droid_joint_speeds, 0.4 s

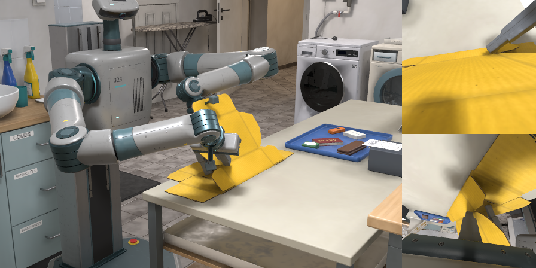R joints 75 41 -68 88 125 -77 113, 607 -101 67, -24 76 -61, -95 -32 -2, 0. L joints 97 12 -98 122 -114 91 -69, 535 -27 19, 47 -1 -88, -1 -100 0, 128. Torso joints 533. Base. Camera 1411 -1330 570, -57 78 -28, 81 59 0

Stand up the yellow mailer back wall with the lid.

[0.00, 0.00, 0.00, 0.00, 0.00, 0.00, 0.00, 1.00, 0.00, 0.00, 0.00, 0.00, 0.00, 0.00, 0.00, 0.00, 0.000, 0.000, 0.000, 0.000]
